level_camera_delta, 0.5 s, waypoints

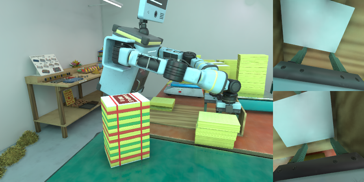R 473 429 839, -2 100 -5, 94 0 -33, 76. L 467 431 989, 1 100 4, -94 0 33, 75. Base. Camera 464, 0 27 96, 100 2 0

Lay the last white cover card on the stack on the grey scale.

R482418522502519499499 L501416513499518501501 B500500500
